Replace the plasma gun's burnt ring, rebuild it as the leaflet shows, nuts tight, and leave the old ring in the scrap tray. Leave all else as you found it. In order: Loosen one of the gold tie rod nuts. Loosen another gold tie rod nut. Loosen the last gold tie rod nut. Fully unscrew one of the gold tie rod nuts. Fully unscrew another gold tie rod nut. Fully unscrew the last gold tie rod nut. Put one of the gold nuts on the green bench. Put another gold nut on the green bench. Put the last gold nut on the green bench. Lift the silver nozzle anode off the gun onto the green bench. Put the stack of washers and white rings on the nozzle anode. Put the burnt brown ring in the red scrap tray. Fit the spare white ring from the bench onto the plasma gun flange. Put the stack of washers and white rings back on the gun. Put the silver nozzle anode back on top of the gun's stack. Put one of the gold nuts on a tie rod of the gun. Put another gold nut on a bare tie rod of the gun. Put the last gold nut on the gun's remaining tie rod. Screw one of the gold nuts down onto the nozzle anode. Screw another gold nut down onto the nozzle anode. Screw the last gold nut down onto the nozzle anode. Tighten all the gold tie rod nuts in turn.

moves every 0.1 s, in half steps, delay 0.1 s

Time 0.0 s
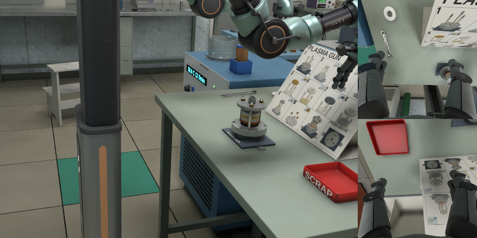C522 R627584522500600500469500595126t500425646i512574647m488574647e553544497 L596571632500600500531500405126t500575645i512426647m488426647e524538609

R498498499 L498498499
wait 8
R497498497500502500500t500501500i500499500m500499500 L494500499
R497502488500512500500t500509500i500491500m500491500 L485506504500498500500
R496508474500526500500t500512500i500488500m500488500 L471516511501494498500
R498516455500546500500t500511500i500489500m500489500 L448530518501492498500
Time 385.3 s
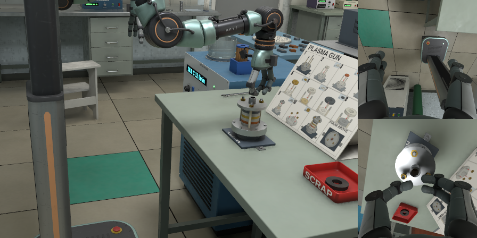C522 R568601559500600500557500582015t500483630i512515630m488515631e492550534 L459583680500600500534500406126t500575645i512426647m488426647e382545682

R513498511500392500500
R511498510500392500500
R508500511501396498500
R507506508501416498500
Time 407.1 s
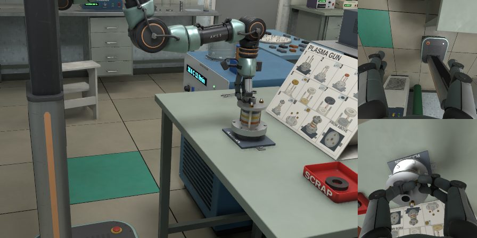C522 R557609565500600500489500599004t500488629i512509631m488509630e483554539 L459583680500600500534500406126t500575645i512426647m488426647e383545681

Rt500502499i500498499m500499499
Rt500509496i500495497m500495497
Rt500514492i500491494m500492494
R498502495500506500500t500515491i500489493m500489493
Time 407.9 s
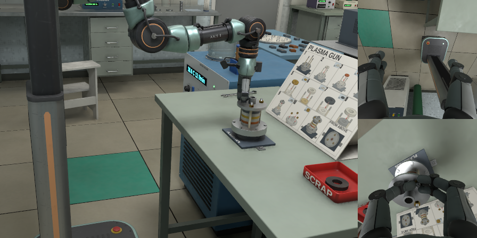C522 R557609565500600501524499597002t500489629i512507631m488508630e482555539 L459583680500600500534500406126t500575645i512426647m488426647e383545682

R497504496500580500500
R497504496500578500500
R497504496499578502500
R496504498499574502500
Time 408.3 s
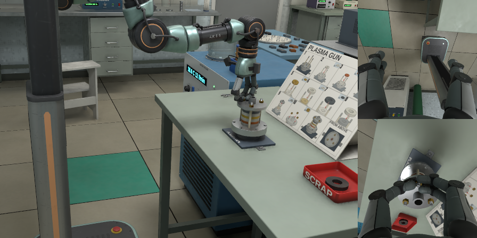C522 R557609565500600501572500569002t500489629i512507631m488509631e482555539 L459583680500600500534500406126t500575645i512426647m488426647e383545682

R497504496500548500500
R497504496500520500500
hold
hold
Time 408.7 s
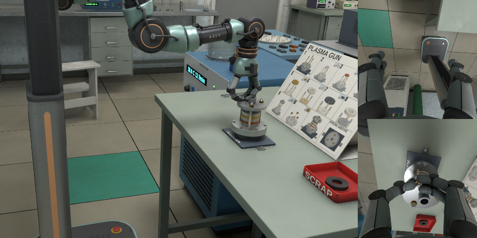C522 R557609565500600500585500553002t500489629i512507631m488509631e482555539 L459583680500600500534500406126t500575645i512426647m488426647e383545681

hold
Rt500511493i500492495m500489494
Rt500504498i500497498m500496498
Rt500499500i500501500m500501500
Rt500498500i500502500m500502500
Rt500496500i500504500m500504500
Rt500495500i500505500m500505500
R499502497t500494501i500509501m500506501
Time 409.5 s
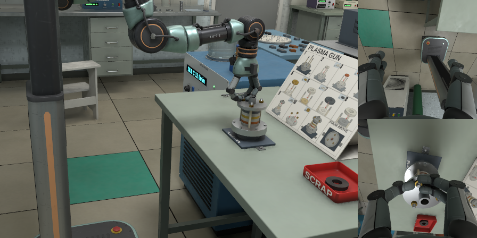C522 R557610565500600500585500553007t500486629i512509630m488511630e482555539 L459583680500600500534500406126t500575645i512426647m488426647e383545682

Rt500495501i500509501m500506501
Rt500496501i500508501m500505501
Rt500497501i500506501m500504501
R499502497500498500500
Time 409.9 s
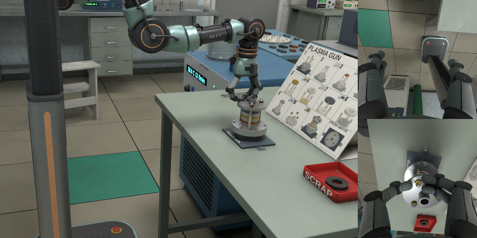C522 R557610565500600500585500552018t500482629i512517630m488516630e482555539 L459583680500600500534500406126t500575645i512426647m488426647e383545682

R499500497500478500500
R499496497500456500500t500502500i500501500m500501500
R499494497500432500500t500506498i500497499m500497499
R499494497500412500500t500510496i500493497m500493497
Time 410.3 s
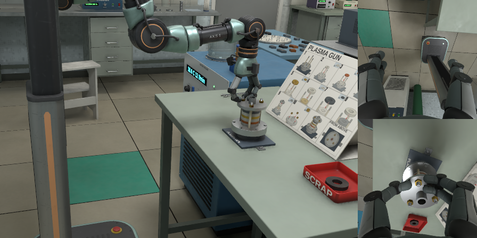C522 R557609565500600500565500576018t500483629i512518630m488517630e482555539 L459583680500600500534500406126t500575645i512426647m488426647e383545682

R499498497500404500500t500511494i500490496m500491496
R498502499500406500500t500498501i500500501m500500501
R500504500500420500500t500494503i500502502
R500504500500440500500t500492505
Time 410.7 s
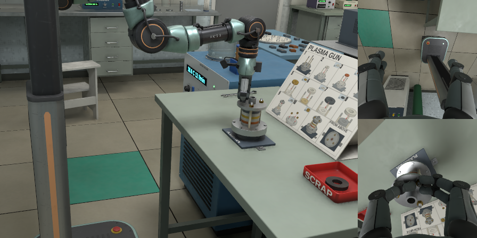C522 R557609565500600500503500600010t500487628i512514629m488512629e482554539 L459583680500600500534500406126t500575645i512426647m488426647e382545682

R500502500500470500500t500497502m500504502
R498502499500490500500
Rt500499501
hold
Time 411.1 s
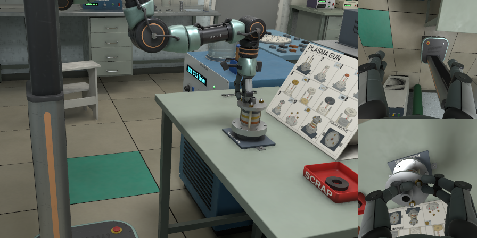C522 R558610565500600500488500599014t500484629i512515630m488515630e483554539 L459583680500600500534500406126t500575645i512426647m488426647e382545682

Rt500504501i500497501m500497501
Rt500505501i500496501m500496501
hold
Rt500504500i500495500m500495500
Rt500498500i500495500m500495500
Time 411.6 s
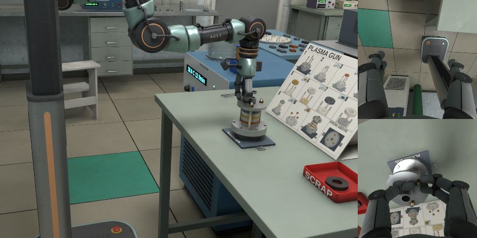C522 R558609565500600500488500599007t500488629i512512631m488512630e483554539 L459583680500600500534500406126t500575645i512426647m488426647e383545681

Ri500499500m500495500
Rt500499500m500501500
Rt500506497i500497498m500497498
Rt500512494i500492496m500493496
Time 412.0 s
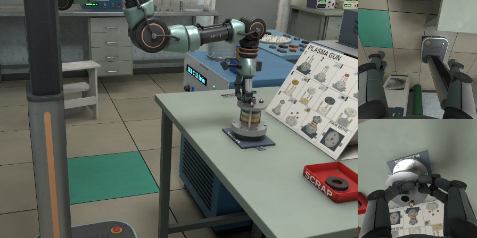C522 R558609565500600500488500599005t500487629i512510630m488508630e483554539 L459583681500600500534500406126t500575645i512426647m488426647e383545681

R497502496t500515491i500489494m500489494
R497502496500506500500i500489494
R496502498500532500500i500488493m500490494
R496502498500562500500t500514491i500487493
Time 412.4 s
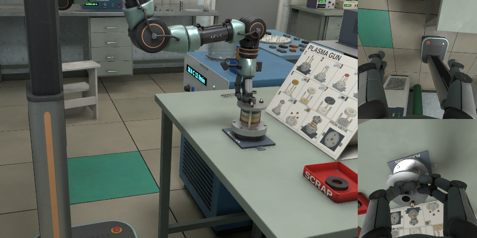C522 R558609565500600500492500600000t500490629i512510630m488503626e482554539 L459583680500600500534500406126t500575645i512426647m488426647e383545682

R497502501500576500500m500495499
R497502505502576501500t500512492i500494498
R498502508500578500500m500494498
R500502509500580500500t500512493i500494498
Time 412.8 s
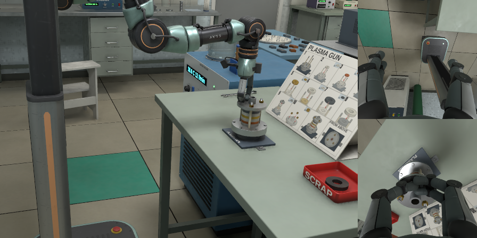C522 R557609564499600500544500590000t500494627i512501626m488500626e482555538 L459583680500600500534500406126t500575645i512426647m488426647e383545681

R501502507501580498500m500494498
R504502506501572498500i500495498
R505502507500546500500i500495498
Rt500512493i500495498m500495497
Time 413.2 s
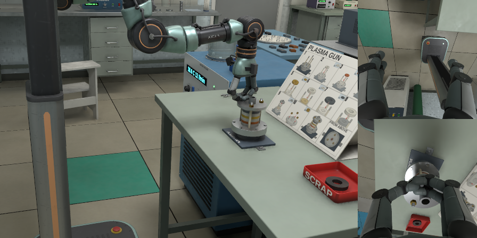C522 R556609564500600500583500555000t500495627i512499626m488498627e482555538 L459583680500600500534500406126t500575645i512426647m488426647e383545681

hold
Ri500495498m500494497
R508500506m500495497
R508484506t500507495i500500499m500500499
R509464504t500497499i500509502m500510502
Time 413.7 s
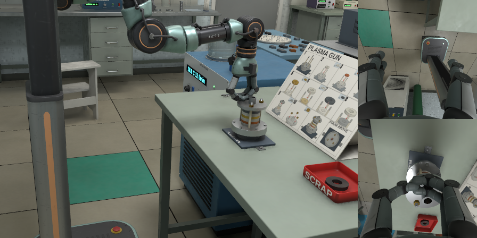C522 R556609564500600500585500553000t500495628i512499627m488498627e482555538 L459583680500600500534500406126t500575645i512426647m488426647e383545681

R513444500t500490501i500515503m500515503
R513444486t500489502m500515503
R529462459i500510503
R546482438t500496501m500505501
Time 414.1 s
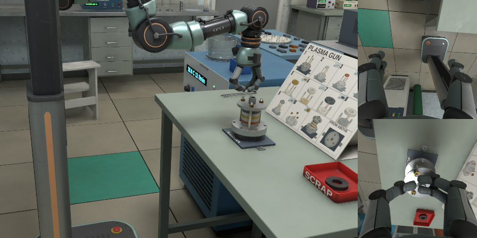C522 R559600564500600500585500553006t500488628i512511629m488510629e485554537 L460583681499600500534500406126t500575645i512426647m488426647e383545682

R550492440
R537496456i500501500
R518498477
hold
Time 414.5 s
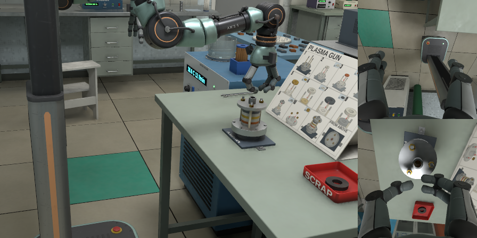C522 R569598552499600500585500552014t500484629i512515631m488515630e494549528 L459583680500600500534500406126t500575645i512426647m488426647e382545682

hold
hold
R498498499
hold
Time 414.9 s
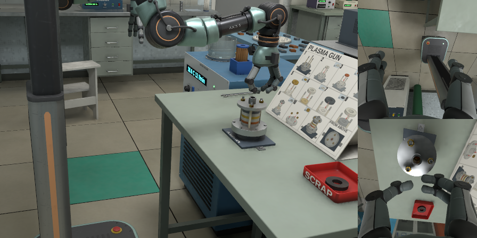C522 R569597552500600500585500552014t500484629i512515631m488515630e493549528 L459583680500600500534500406126t500575645i512426647m488426647e382545682

hold
hold
hold
hold
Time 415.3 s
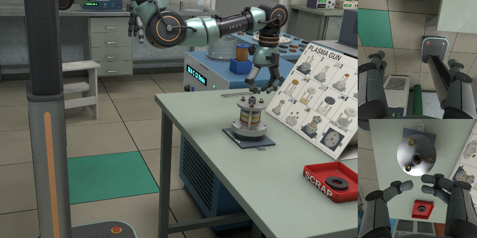C522 R569597552500600500585500552014t500484629i512515631m488515630e494549528 L459583680500600500534500406126t500575645i512426647m488426647e382545682

hold
R498500504500478500500
R502504510500450500500
R505506518500426500500
R505506522500408500500
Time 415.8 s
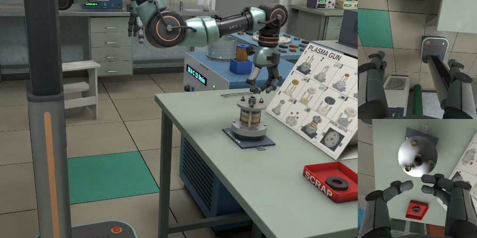C522 R569598553500600500570500572014t500484629i512515631m488515630e494549531 L459583680500600500534500406126t500575645i512426647m488426647e382545682

R506506525501400498500
R506506525501398498500
R504506524500396500500
R505508522500402500500
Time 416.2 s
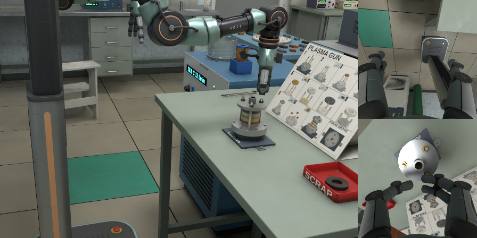C522 R571600559500600500503500600014t500484629i512515631m488515630e495549536 L459583680500600500534500406126t500575645i512426647m488426647e382545682

R505514518500426500500
R502522510500454500500
R498530504501476498500
R498534499
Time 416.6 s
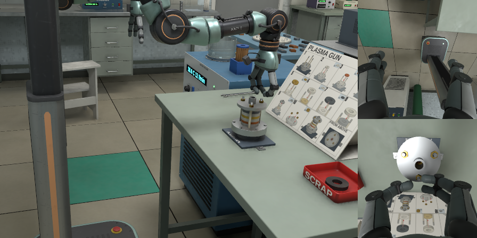C522 R572604562500600500456500590014t500484629i512515631m488515630e496549539 L459583680500600500534500406126t500575645i512426647m488426647e382545682

R496528498
R498516499
R498508499
hold
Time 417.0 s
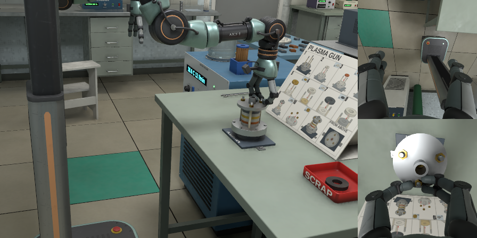C522 R572609562500600500454500589014t500484629i512515630m488515630e496549539 L459583680500600500534500406126t500575645i512426647m488426647e382545682

hold
hold
Rt500505501i500496501m500496501
hold
Ri500495500m500495500
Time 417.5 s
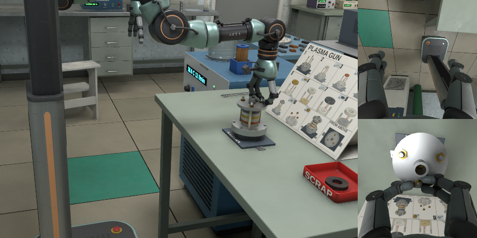C522 R572609563500600501454500589009t500487629i512513631m488513631e496549539 L459583680500600500534500406126t500575645i512426647m488426647e383545682

Rt500504500i500495500m500495500
Rt500498500i500495500m500495500
Ri500495500m500495500
Ri500501500m500495500
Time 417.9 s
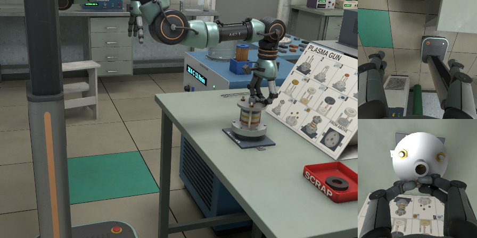C522 R572609563500600501454500589004t500487629i512508631m488508631e496549540 L459583680500600500534500406126t500575645i512426647m488426647e383545682

Rt500506497i500497498m500497498
Rt500513493i500493496m500494496
Rt500516490i500489493m500490493
R497502496499516502500i500488493m500489493
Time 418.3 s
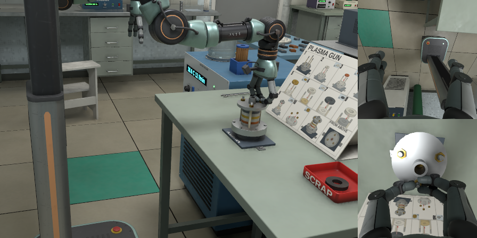C522 R572609563500600501454500589002t500489629i512509630m488507630e496549539 L459583680500600500534500406126t500575645i512426647m488426647e382545682

R497502496499544502500t500515490i500487492m500488492
R497502496500564500500
R497504496500570500500m500487492
R496504498500572500500
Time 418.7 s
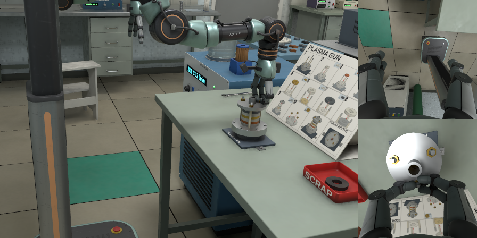C522 R572609563500600501486499599002t500489629i512508630m488509630e496549539 L459583680500600500534500406126t500575645i512426647m488426647e382545682

R496504498500572500500
R496502498499558502500
R498502504502530501500t500513492i500493497m500494498
Rt500512493i500494498m500494498
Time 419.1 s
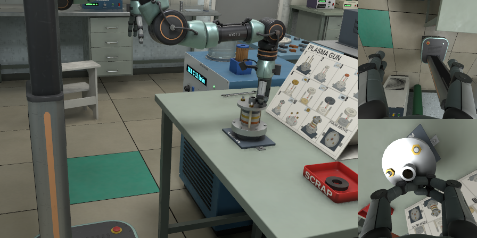C522 R571610561500600500531500595000t500493627i512501626m488500626e495549539 L459583680500600500534500406126t500575645i512426647m488426647e383545681

hold
Rt500513492i500494497m500493497
R498492508t500511493i500496498m500496498
R498474508t500503498i500503501m500504501
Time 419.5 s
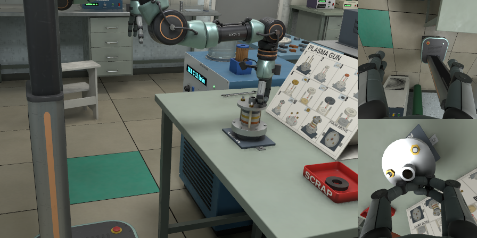C522 R571609561500600500531500595000t500494628i512500627m488500627e495549539 L459583680500600500534500406126t500575645i512426647m488426647e383545681

R496460509500504500500t500493501i500512503m500512503
R489454508500508500500t500489502i500513503m500512503
R465468507500524500500i500512503m500512503
R438484508500550500500
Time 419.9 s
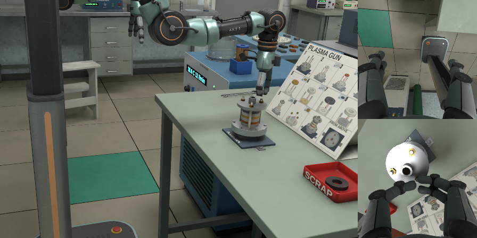C522 R569602564500600501539499592009t500486629i512512630m488511630e493550538 L459583681500600500534500406126t500575645i512426647m488426647e382545682

R431500509500556500500
R445510507500544500500
R469520505499526502500i500501500
R488534503
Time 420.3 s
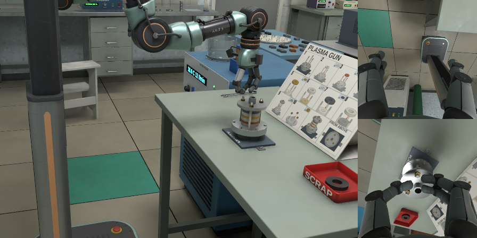C522 R557603565500600500567500574015t500483630i512515631m488515631e483554538 L459583680500600500534500406126t500575645i512426647m488426647e382545682

R498536499
R501528498
R498514499
R496504498
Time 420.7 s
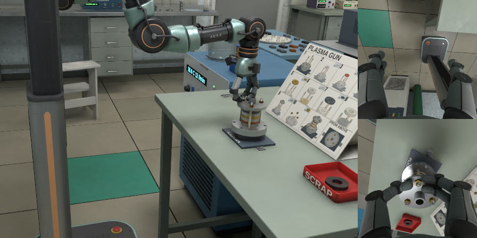C522 R557609565500600500567500574015t500483629i512515630m488515630e482555539 L459583680500600500534500406126t500575645i512426647m488426647e383545682

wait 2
Rm500501501
Rt500505500i500495500m500496500
hold
Rm500495500
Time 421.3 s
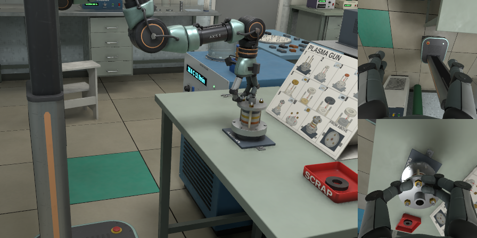C522 R557609565500600500567500574011t500486629i512513630m488513630e482555539 L459583680500600500534500406126t500575645i512426647m488426647e383545681

Rt500503500i500496500m500496500
Rt500498501i500496501m500496501
Ri500496501m500496501
Ri500501500m500495500
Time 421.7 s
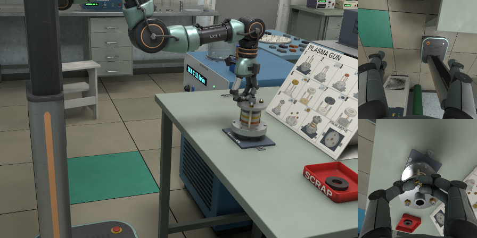C522 R557609565500600500567500574004t500488629i512509630m488509630e482555539 L459583680500600500534500406126t500575645i512426647m488426647e383545681

Rt500501500i500500499m500500499
Rt500507496i500496497m500497497
Rt500512493i500491495m500492495
Rt500515490i500488493m500488493
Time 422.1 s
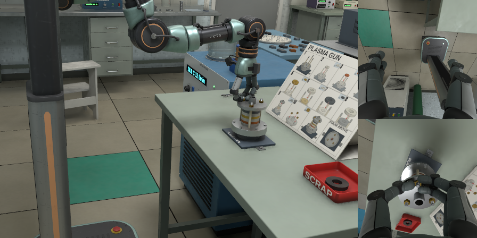C522 R557610565500600500567500574003t500488628i512508630m488508630e482555539 L459583680500600500534500406126t500575645i512426647m488426647e382545682

Rt500514491
R497502496500516500500i500487493
R496502498500546500500
R496502498500552500500m500487493
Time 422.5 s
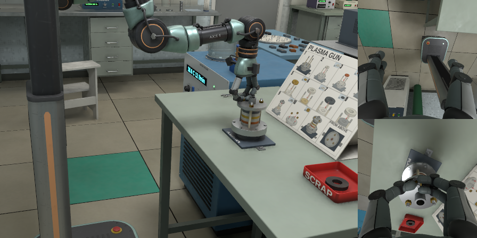C522 R557609566500600500578500563002t500489629i512507630m488509630e482555539 L459583680500600500534500406126t500575645i512426647m488426647e382545682

R496502498500530500500
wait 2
Rt500511493i500492495m500489494
Rt500504498i500497498m500496498
Rt500499500i500501500m500501500
Rt500498500i500502500m500502500
Rt500496500i500504500m500504500
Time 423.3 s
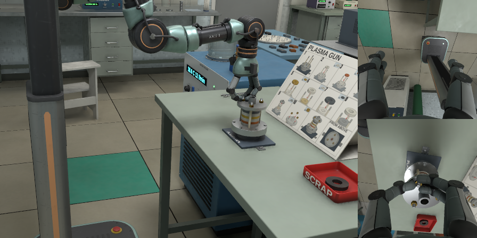C522 R557609566500600500585499552004t500488629i512507630m488510630e482555539 L459583680500600500534500406126t500575645i512426647m488426647e383545682

Rt500495500i500505500m500505500
Rt500494501i500509501m500506501
Rt500495501i500509501m500506501
Rt500496501i500509501
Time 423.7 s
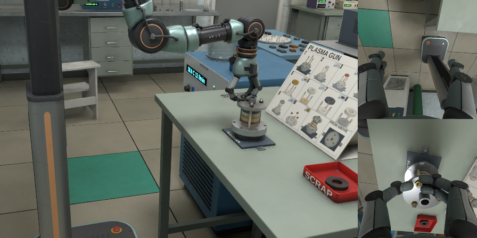C522 R557610566500600500585500552014t500483629i512513630m488514630e482555539 L459583680500600500534500406126t500575645i512426647m488426647e383545682

R499502497m500504501
R499502497500496500500t500498501i500505501
R499498497500478500500t500500501i500501501m500501501
R499496497500454500500t500504500i500499500m500499500
